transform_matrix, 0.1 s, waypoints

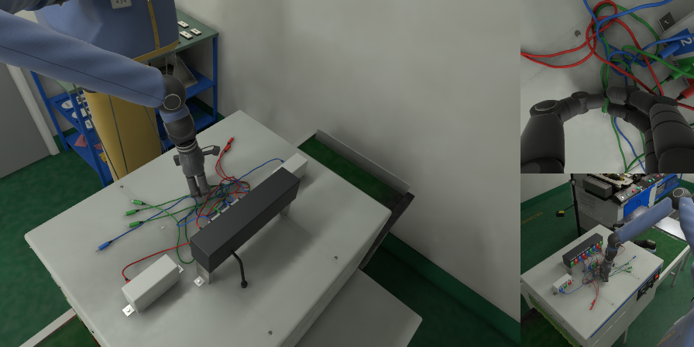R 747 -214 20, 16 14 -98, 78 -62 4, 2, tips 0 -15 160, 15 8 161, -15 11 161. Base. Camera 1302 -660 887, -41 54 -74, 73 68 9
matrix: 0.601 0.783 0.159 0.747 0.772 -0.621 0.139 -0.214 0.207 0.040 -0.977 0.020; gripper: 0.002; thumb: 0.000 -0.015 0.160; index: 0.015 0.008 0.161; middle: -0.015 0.011 0.161
base: 0.000 0.000 0.000

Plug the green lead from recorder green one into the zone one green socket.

matrix: 0.895 0.400 0.200 0.748 0.404 -0.914 0.018 -0.175 0.191 0.065 -0.980 0.050; gripper: 0.000; thumb: 0.000 0.006 0.145; index: 0.015 -0.007 0.151; middle: -0.015 -0.007 0.151
base: 0.000 0.000 -0.001
